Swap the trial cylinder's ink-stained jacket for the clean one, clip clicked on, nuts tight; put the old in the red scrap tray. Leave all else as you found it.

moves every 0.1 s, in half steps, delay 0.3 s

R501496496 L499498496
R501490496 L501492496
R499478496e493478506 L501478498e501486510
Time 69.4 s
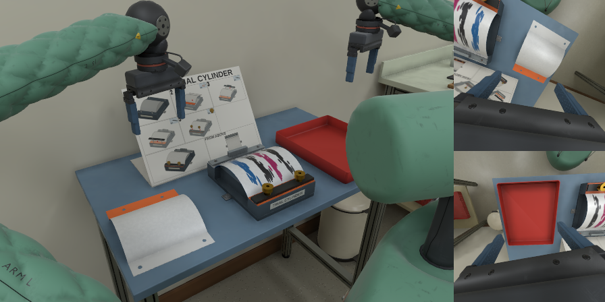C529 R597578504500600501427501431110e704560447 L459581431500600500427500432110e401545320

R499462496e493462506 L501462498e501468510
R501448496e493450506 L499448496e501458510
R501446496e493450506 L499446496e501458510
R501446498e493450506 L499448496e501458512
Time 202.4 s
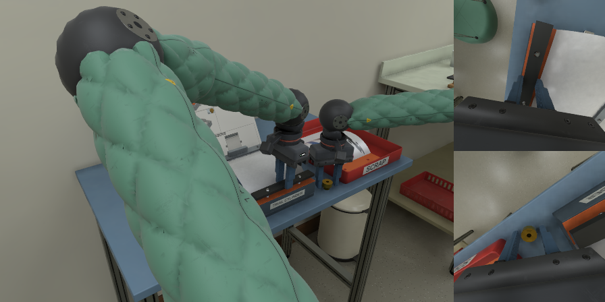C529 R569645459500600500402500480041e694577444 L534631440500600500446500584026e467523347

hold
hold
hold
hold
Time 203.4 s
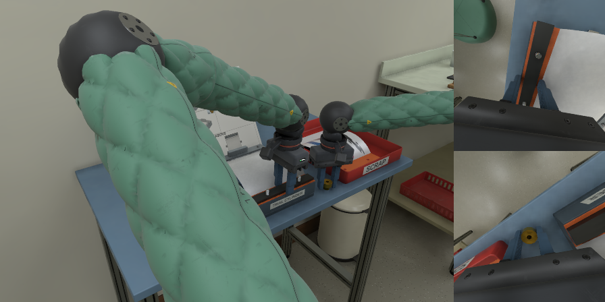C529 R569646459499600500402499480029e694577444 L534634440500600500446500584035e466523347

R499434498e494480500 L499486498
R499406496 L499464498
R492396494499492498500 L489440489
R485402490499478498500 L472428472
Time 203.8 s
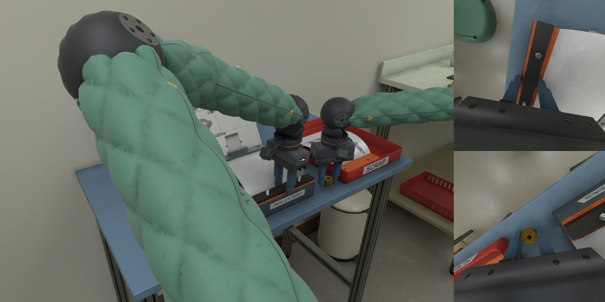C529 R569639459499600500402499480029e694574444 L534633440500600500446500584036e466523347

R471428485500460500500e468472511 L449436456500502500505
R461462479500444500500e459478515 L429468436
R454488477500434500500e454492521 L414490426
R453496478500432500500e452494521 L409498425
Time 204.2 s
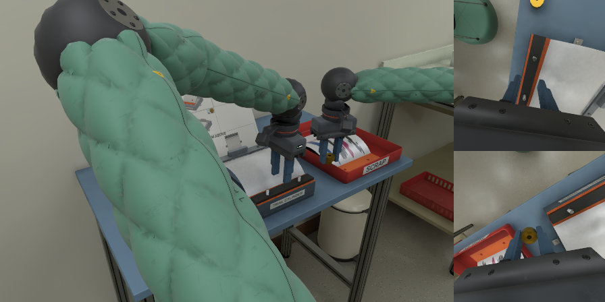C529 R566620457500600500406500465029e691568444 L529620436500600501447499585037e461517338

R454498477501432502500e453494519 L416504427498502501500
R456496475501432502500e453496519 L424518432
R460496476501436502500e453496517 L445532449500502500500
R463496479500444500500 L472546472
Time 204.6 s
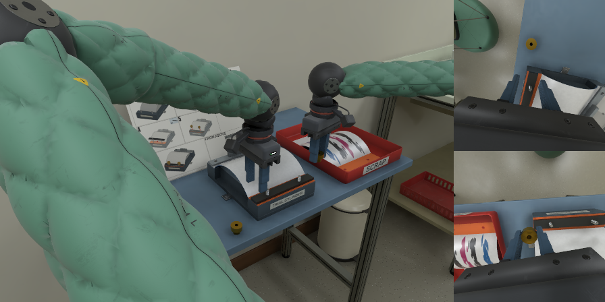C529 R556619453500600500435500424029e682565448 L510620420500600500447500585041e447515322

R471498485500454500500 L491548490
R478498489500466500500 L499536496
R485496492500478500500 L501520498
R489494491500486500500 L501510496
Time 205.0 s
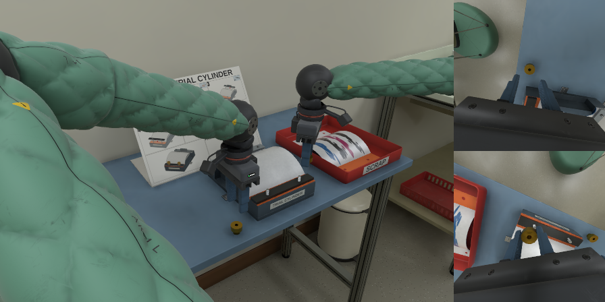C529 R548619449500600500472500404029e674564450 L502629414500600500448500586041e441519317

R494496493501492502500 L499504496
R497496495
hold
hold
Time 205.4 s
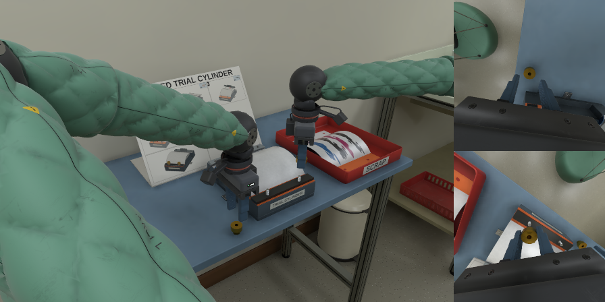C529 R546619448500600500484500401029e672564451 L502633413500600500448500585041e441520318

L499498498
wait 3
R499512498
R500528500
R500530500
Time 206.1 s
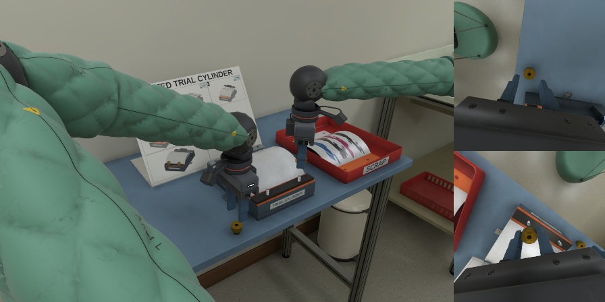C529 R546619448499600500484500401029e672565451 L502633414500600500448500585041e441520319

R499524498
R499518496e491506505
R499518496e491506505
R499518496e491508505
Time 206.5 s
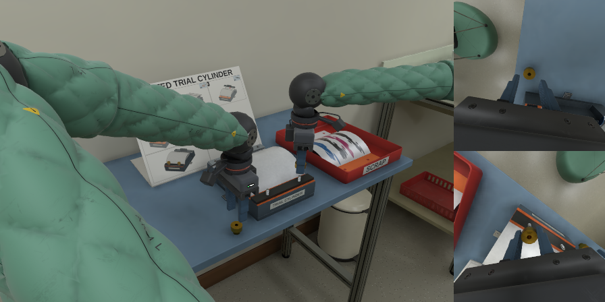C529 R546624448500600500484500401029e672567452 L502633414500600500448500585041e441520319

R499518498
R499512498
R499506498
hold
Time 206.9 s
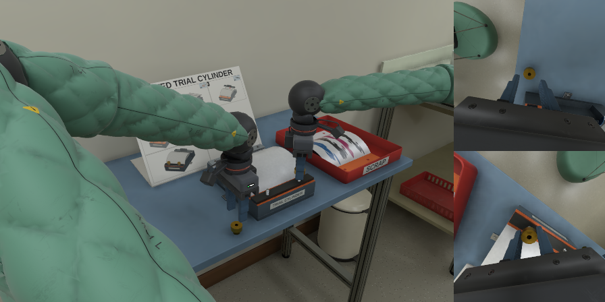C529 R546629448500600500484500401029e672568452 L502633414500600500448500585041e441520319

hold
R500508500499546498500
R500508500499590498500e490498503
R500508500501612498500e492494502
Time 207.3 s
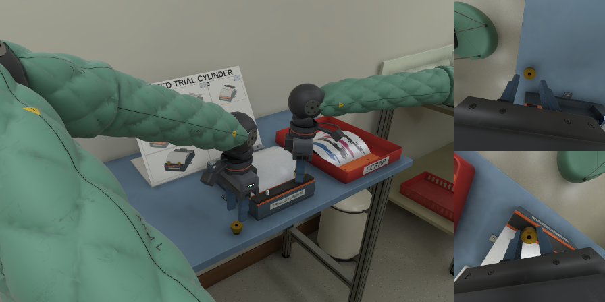C529 R546630448500600500484500401029e672568452 L502633414500600500448500585041e441520319

R500508500501612498500e492496502
R500506500500612500500e494500502
R500506500500612500500
R502506499499612498500e494496502
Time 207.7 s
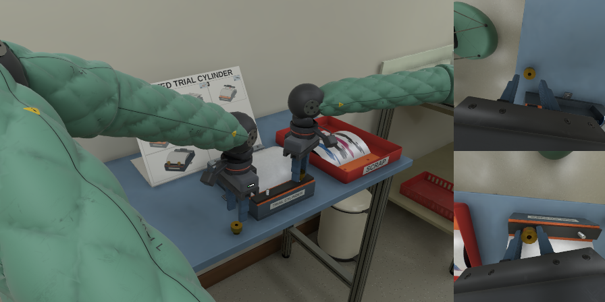C529 R546630448500600500422500437029e671566452 L502633414500600500448500585041e441520319

R502506499499612498500
R500506500501614498500e492496502
R499506498501614498500e488490501
R499506498501614498500
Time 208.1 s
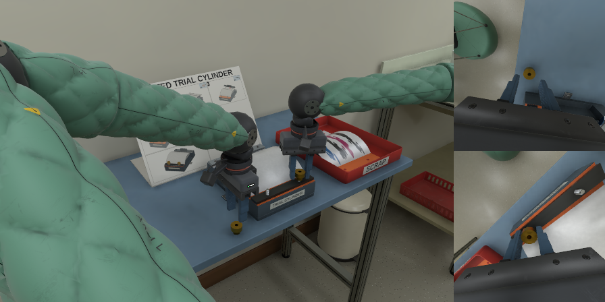C529 R546630448500600499401500513029e672565451 L502633414500600500448500585041e441520319

R499506498501614498500e490494503
R499506498501614498500
R499506498500612500500e492492500
R499506498500616500500
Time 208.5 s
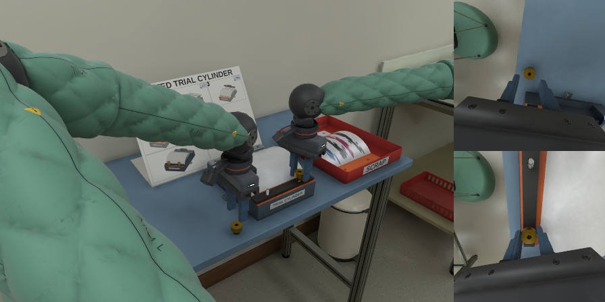C529 R546630448500600500443500582029e672562451 L502633414500600500448500585041e441520319

R499506498499612498500
R499506498499614498500e488492501
R499506498501614498500
R498506499501614498500e486488502
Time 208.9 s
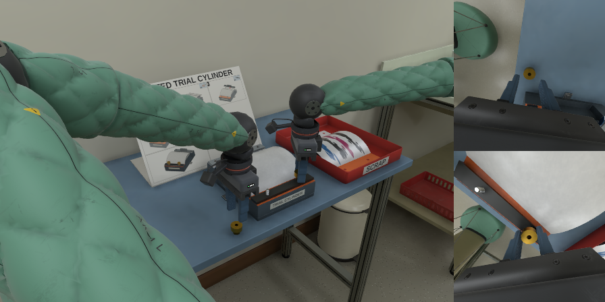C529 R546630448500600500521500598029e672560450 L502633414500600500448500585041e441520319

R498506499499612498500
R498506499500614500500e488490501
R498506499502614499500
R498506501501612498500e486490502
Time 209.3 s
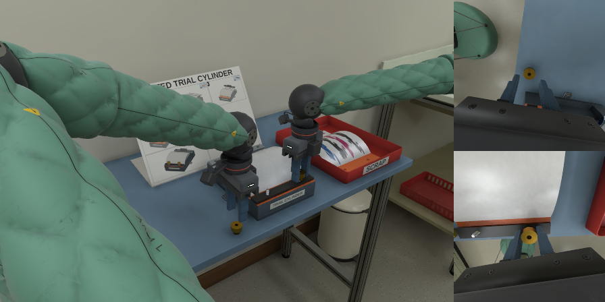C529 R546630448500600500586500551029e671557450 L502633414500600500448500585041e441520319

R498506501499614498500
R498506501500614500500e487488499
R498506501502614499500
R498506501501614498500
